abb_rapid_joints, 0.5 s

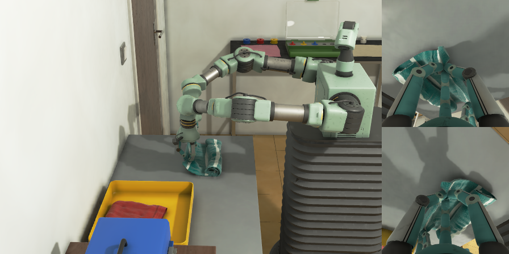R joints 101 10 -122 58 -89 82 17, 637 -101 861, 4 0 -100, -100 -2 -4, 4, tips 0 -4 147, 9 9 147, -12 7 144. L joints 98 8 -115 57 -96 87 20, 632 72 861, 3 0 -100, 100 1 3, 4, tips 0 5 147, 9 -8 147, -11 -7 144. Torso joints 301. Base. Camera 445 1838 1891, 9 -89 -45, -100 -8 -2
T_ROB_R: MoveAbsJ [100.8,9.9,-122.0,57.9,-88.9,82.0,16.6], vmax, fine, tool0;
T_ROB_R: g_MoveTo 4.4;
T_ROB_R: Set_thumb [0.0,-4.4,146.9];
T_ROB_R: Set_index [8.9,8.7,146.9];
T_ROB_R: Set_middle [-11.8,7.1,144.3];
T_ROB_L: MoveAbsJ [98.1,8.0,-115.4,56.5,-96.4,86.9,19.9], vmax, fine, tool0;
T_ROB_L: g_MoveTo 3.9;
T_ROB_L: Set_thumb [0.0,5.4,146.7];
T_ROB_L: Set_index [8.8,-8.2,146.9];
T_ROB_L: Set_middle [-10.6,-6.7,144.4];
Set_torso [300.5];
Set_base [0.0,0.0,0.0];

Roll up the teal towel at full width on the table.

T_ROB_R: MoveAbsJ [107.7,16.2,-122.0,77.9,-94.3,76.0,33.1], vmax, fine, tool0;
T_ROB_R: g_MoveTo 34.2;
T_ROB_R: Set_thumb [0.0,25.0,124.5];
T_ROB_R: Set_index [-25.6,-14.7,114.2];
T_ROB_R: Set_middle [18.2,-10.4,119.1];
T_ROB_L: MoveAbsJ [103.9,14.6,-114.6,76.6,-101.2,82.5,36.0], vmax, fine, tool0;
T_ROB_L: g_MoveTo 34.3;
T_ROB_L: Set_thumb [0.0,-23.5,125.0];
T_ROB_L: Set_index [-25.8,15.0,114.6];
T_ROB_L: Set_middle [19.4,10.9,118.5];
